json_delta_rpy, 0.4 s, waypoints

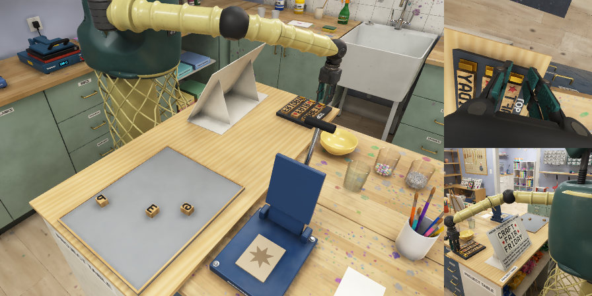R 870 262 56, 0 -1 -100, 99 -14 0, 32. Base. Camera 1159 -1075 770, -42 66 -62, 84 54 0

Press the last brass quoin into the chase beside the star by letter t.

{"arm": {"position": {"x": -0.3, "y": 0.3, "z": 84.6}, "rotation": {"roll": 0.1, "pitch": -0.1, "yaw": 0.0}, "grip": 1.00}}
